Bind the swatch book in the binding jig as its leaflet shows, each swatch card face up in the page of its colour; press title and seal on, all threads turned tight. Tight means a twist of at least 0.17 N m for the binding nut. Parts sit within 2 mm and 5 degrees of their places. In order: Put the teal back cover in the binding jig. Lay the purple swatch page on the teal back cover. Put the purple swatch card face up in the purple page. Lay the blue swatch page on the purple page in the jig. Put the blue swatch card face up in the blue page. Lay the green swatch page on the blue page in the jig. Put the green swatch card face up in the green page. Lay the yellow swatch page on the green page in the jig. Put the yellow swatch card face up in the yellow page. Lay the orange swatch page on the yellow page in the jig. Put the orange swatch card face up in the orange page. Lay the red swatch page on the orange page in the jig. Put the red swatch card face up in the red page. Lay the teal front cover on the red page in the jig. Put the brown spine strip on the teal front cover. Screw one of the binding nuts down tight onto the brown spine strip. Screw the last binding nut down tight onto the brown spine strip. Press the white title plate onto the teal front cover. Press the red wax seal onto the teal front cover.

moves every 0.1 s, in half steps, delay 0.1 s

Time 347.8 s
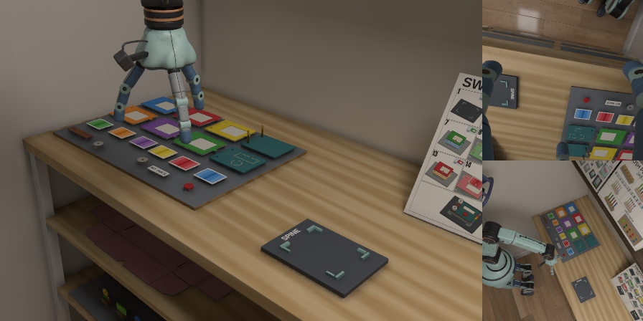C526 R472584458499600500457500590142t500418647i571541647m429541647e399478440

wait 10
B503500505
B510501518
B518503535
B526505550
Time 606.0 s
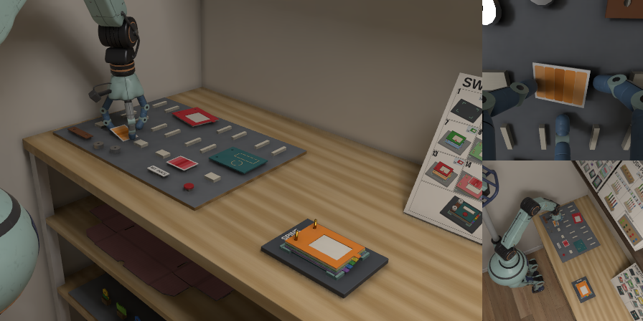C526 R431638572503600503469498595063t500459646i543524647m475514647e415509516

Ri509506499
Rt500493500i511505500
Ri508502500
Rt500497499i501497501
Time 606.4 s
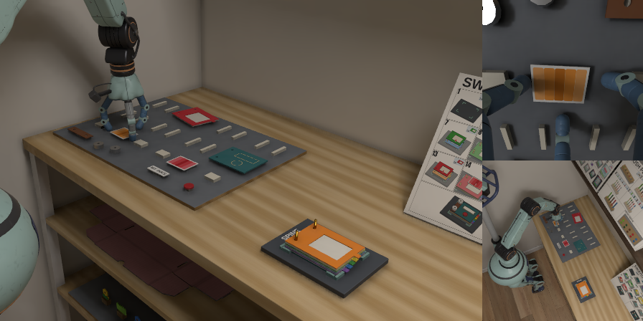C526 R431638572503600503469498595075t500450647i551529646m475514647e415509516

Rt500499500i494492501
Ri491491501
hold
hold
hold
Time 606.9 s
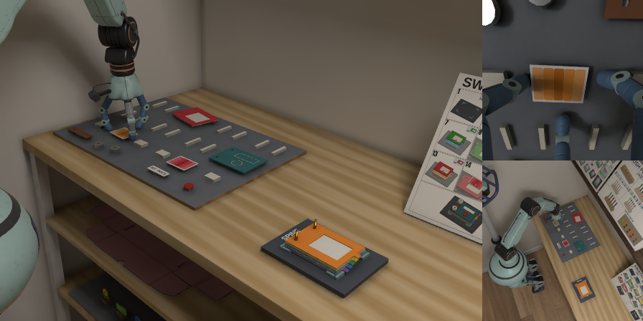C526 R431638572503600503469498595072t500449647i547523647m475514647e415509516

R502496499
R502490499
R502480501
R500476500
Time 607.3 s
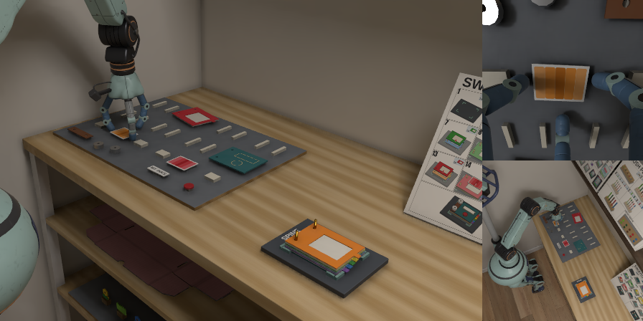C526 R431637572503600503469498595069t500449647i543520648m475514647e415509515

R500484500
hold
hold
R498492499500496500500t500506500i493501497m491505495
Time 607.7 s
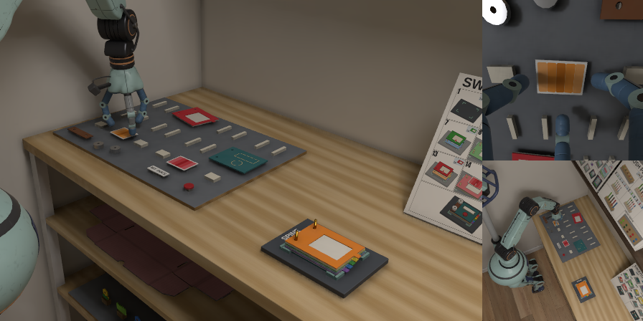C526 R431634572503600503469498595069t500449647i543520648m475514647e415507514

R499486498500492500500t500512494m491505494
R500490494498486501500i493500496
R499498489496480501500t500505496i496499495
R497500489496476501500t500502500i496498498m501500499
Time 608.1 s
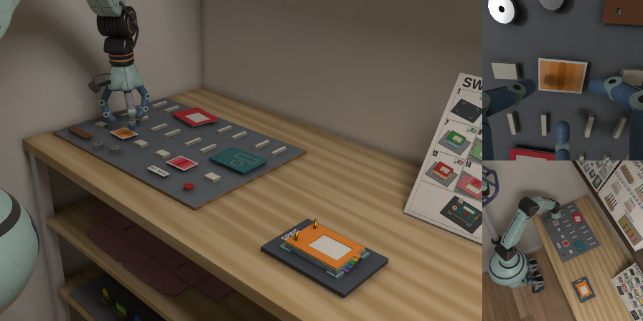C526 R431632571502600502463499593063t500459643i536521645m468518642e414505513

R495500486496472499500t500506499i492496497m507496497
R495502486496470499500t500501499i500500499m499501500
R497502487494470500500
R499500489494474500500
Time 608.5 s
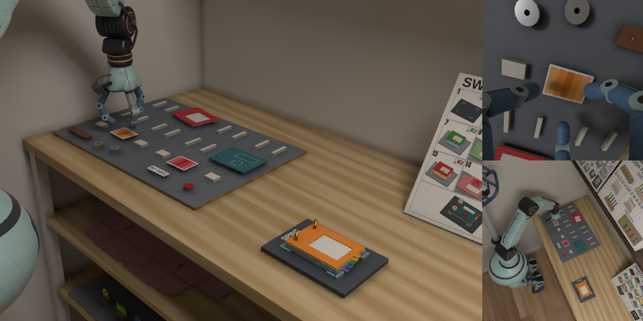C526 R430632569502600500445501583054t500464641i530517641m471517639e414505512

R499500489496478501500
R496500491498484499500
R498500493498488499500
hold
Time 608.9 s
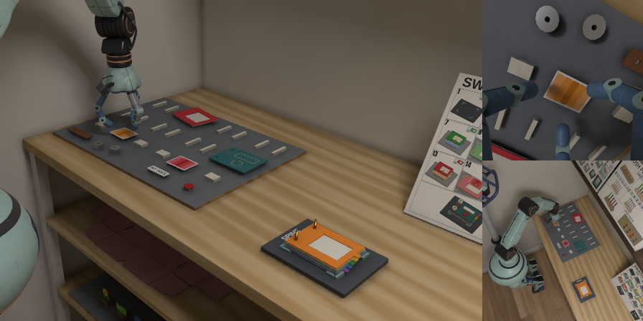C526 R430632566502600497431504573062t500461641i534519641m466520641e414504512

hold
hold
hold
hold
R500516500
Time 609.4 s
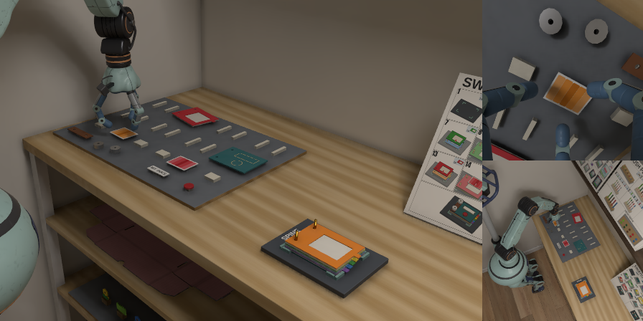C526 R430632566502600497429504571062t500461641i534519641m466520641e414504512

R499532502
R499536502
R500530500500498500500
R500522500
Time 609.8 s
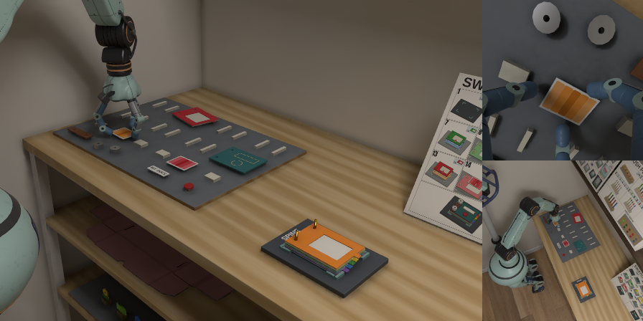C526 R430639566502600496429504571062t500461641i534519641m466520641e415508515

R500512500
hold
hold
R500508500t500504496i495498494m504497494
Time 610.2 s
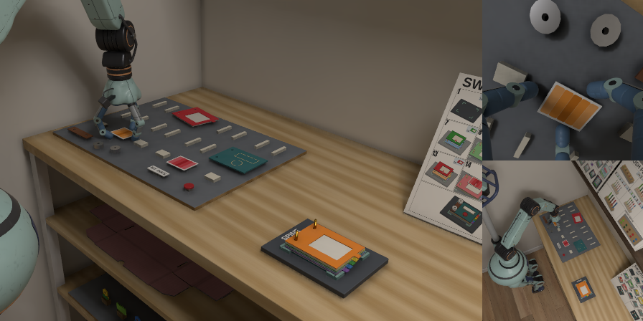C526 R430640566502600497429504570062t500461641i534519640m466519640e415509516

R500510500t500506496i498499500m502499500
Rt500504498i495498499m505497499
R500504500t500502500i497499501m503499501
hold
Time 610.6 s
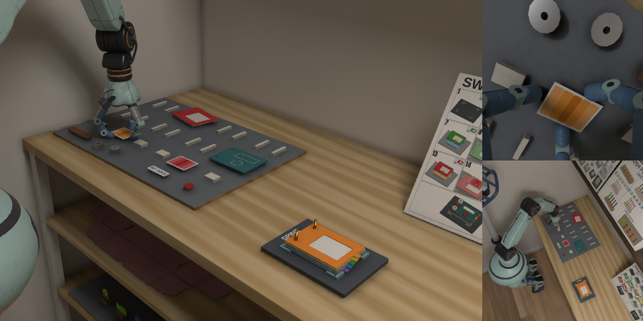C526 R430641566502600497429504570053t500466638i531517638m470517638e415510516

hold
Rt500501499i497499499m502499499
Rm503499499
Rt500501499i497499499
Rt500500499m503499499
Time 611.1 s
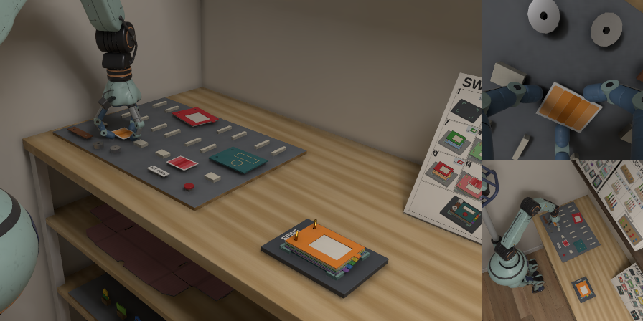C526 R430641566502600497429504570051t500467637i529517637m470517637e415510516

Rt500500499
R502498499
R502492499
R500484500
R498482499
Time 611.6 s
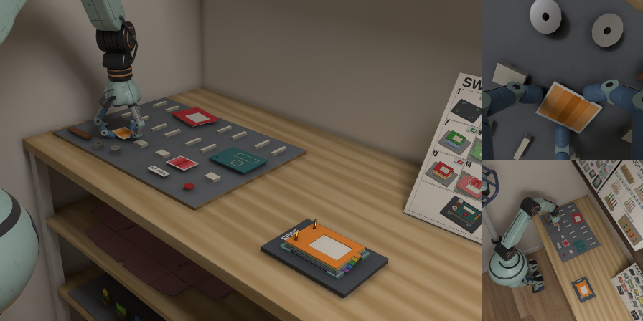C526 R430640566502600497429504570051t500467636i530516637m471516637e415509516

R500488500
hold
hold
hold
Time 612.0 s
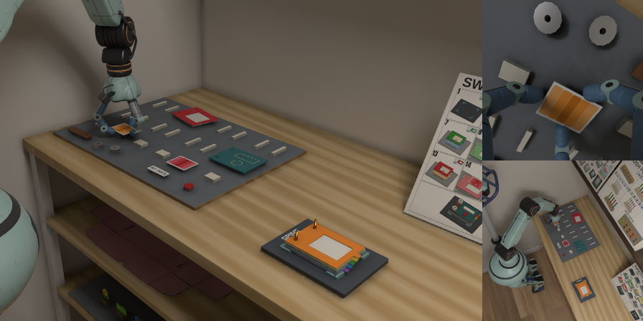C526 R430638566502600497429504570051t500467636i530516637m471516637e415508515

R500496500
R500492500
R500488500
R501482498
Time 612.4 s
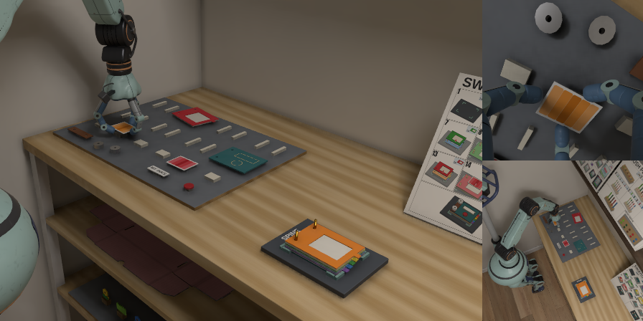C526 R430637566502600496429504570051t500467636i530516637m471516637e415507514

R506464491
R517450482
R536458458
R556472439
